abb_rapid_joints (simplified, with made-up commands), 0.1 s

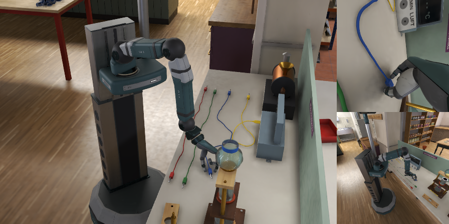R joints -18 66 108 -44 -51, 596 154 795, 49 -33 -81, 56 83 0, 16, tips 16 25 124, 15 68 125, 7 43 74. Torso joints 732. Base. Camera 1657 -652 1970, -73 41 -54, 50 87 -2
MoveAbsJ [-17.7,65.9,108.1,-44.0,-50.5], v10, fine, tool0;
g_MoveTo 15.8;
Set_thumb [15.6,25.0,124.0];
Set_index [15.5,68.5,125.5];
Set_middle [6.5,43.2,74.2];
Set_torso [732.3];
Set_base [0.0,0.0,0.0];

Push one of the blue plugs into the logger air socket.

MoveAbsJ [-17.6,66.1,108.0,-44.1,-50.5], v20, fine, tool0;
g_MoveTo 11.8;
Set_thumb [15.6,28.0,124.0];
Set_index [15.5,63.5,125.5];
Set_middle [6.5,43.3,74.8];
